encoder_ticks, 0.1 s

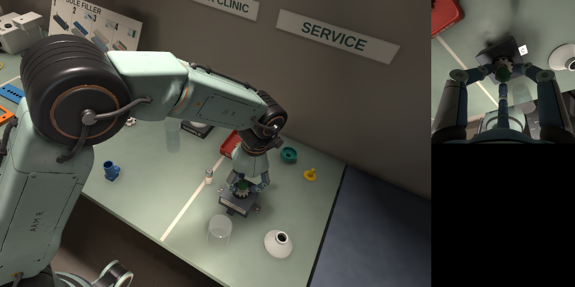R joints 21 16 97 5 57 114, 445 -168 905, 0 0 -100, -74 -68 0, 40, tips 0 -28 147, 24 14 147, -24 14 147. Torso joints 148. Base. Camera 40 -324 1526, 56 36 -75, 61 -79 8
2286,2225,3149,2105,2696,3348,40,0,-28,147,24,14,147,-24,14,147,148,0,0,2048

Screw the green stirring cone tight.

2286,2226,3149,2105,2697,3052,40,0,-29,146,25,14,147,-24,14,146,148,0,0,2048
